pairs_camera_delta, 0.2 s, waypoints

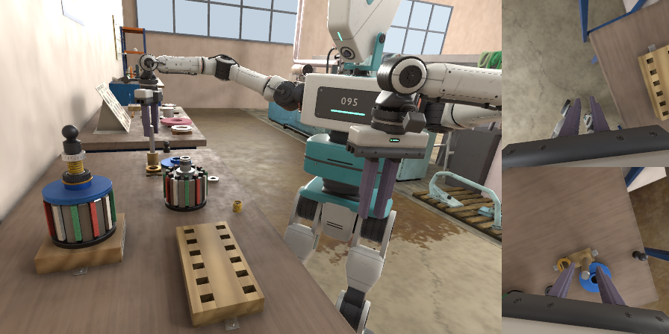R -393 -138 1143, -6 94 33, 18 -32 93, 50. L 240 88 578, -6 94 33, -100 -3 -10, 22. Base. Camera 419, 6 -94 -33

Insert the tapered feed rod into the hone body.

R: position x=+0 y=+0 z=+0 rotation rx=+0.0 ry=+0.0 rz=+0.0 grip=-40 | L: rotation rx=+0.0 ry=+0.0 rz=-0.1 | base forward=+0 left=+0 turn_left=+0.0
